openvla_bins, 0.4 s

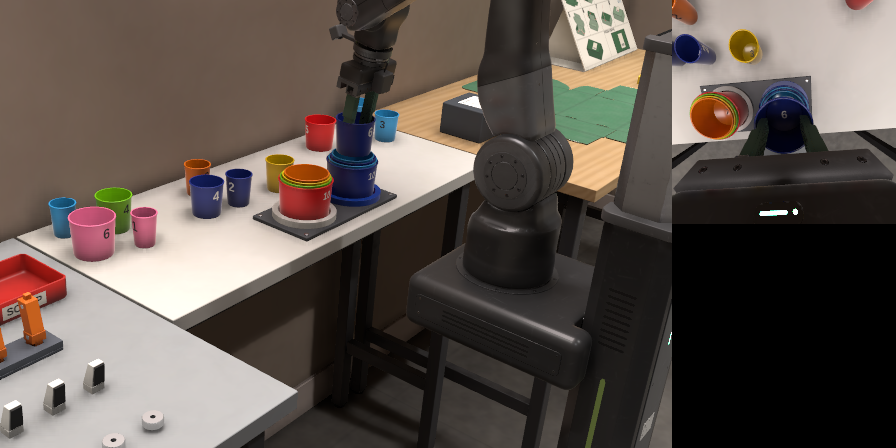R 38 -187 1641, -18 84 50, 62 -30 73, 43. Base. Camera 1478, 6 -90 -42

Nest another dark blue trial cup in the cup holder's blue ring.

126 159 143 128 128 128 109 128 128 128
